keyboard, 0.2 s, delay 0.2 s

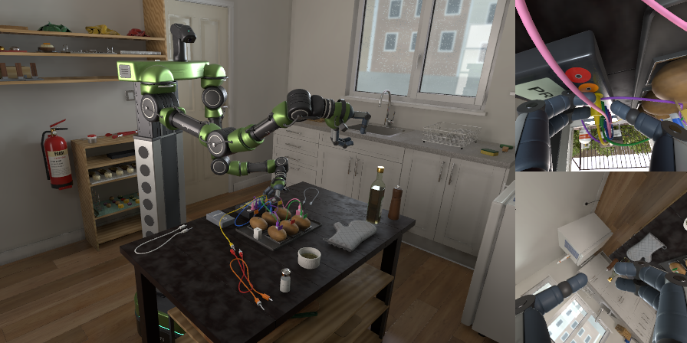R 330 246 1086, 68 69 26, -73 67 14, 34, tips 0 -26 129, 12 24 131, -12 25 131. L 68 744 1678, -50 78 -37, 42 -15 -89, 20, tips 0 21 130, 12 -15 128, -12 -19 130. Base. Camera 1549, 1 32 95, 100 -2 0

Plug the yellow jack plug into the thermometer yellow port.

L> d7 r12 w7 z21 thumb 0 1 1 index 0 -5 0 middle 0 -1 0
